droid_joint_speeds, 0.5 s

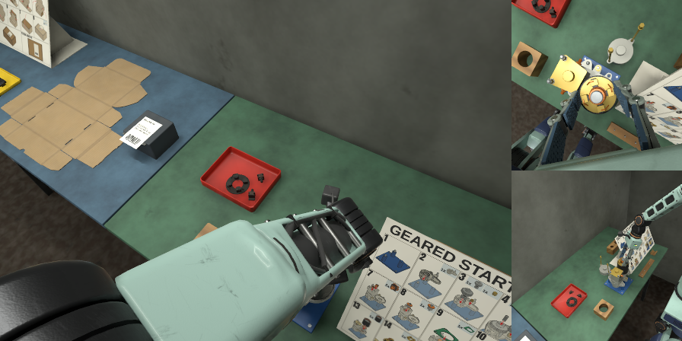R joints 54 14 42 129 11 31 -67, 429 -30 1050, 21 22 -95, 71 -70 0, 63. Torso joints 442. Base. Camera 163 -159 1719, 45 42 -79, 58 -81 -10

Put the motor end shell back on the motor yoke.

[0.00, 0.00, 0.00, 0.00, 0.00, 0.00, 0.00, 0.45, 0.000, 0.000, 0.000, 0.000]
